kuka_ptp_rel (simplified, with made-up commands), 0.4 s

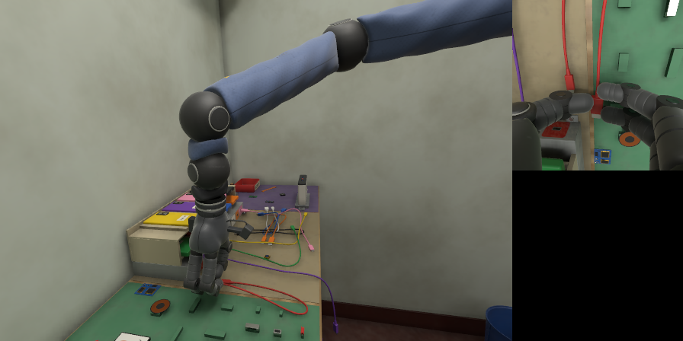R joints 88 2 -112 74 -69 -3 60, 831 135 837, 11 -4 -99, -22 97 -6, 6, tips 0 -16 159, 15 8 161, -15 15 160. Torso joints 782. Base. Camera 495 499 1200, 49 -84 -23, -87 -49 -5

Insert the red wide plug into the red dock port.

PTP_REL {A1 0.27, A2 3.17, A3 -0.68, A4 1.43, A5 1.41, A6 -0.95, A7 -3.58}
GRIP(0.0)
SET_thumb({thumb_x 0.0, thumb_y 1.2, thumb_z -0.8})
SET_index({index_x 0.0, index_y -0.9, index_z -0.9})
SET_middle({middle_x 0.0, middle_y -1.0, middle_z -0.7})
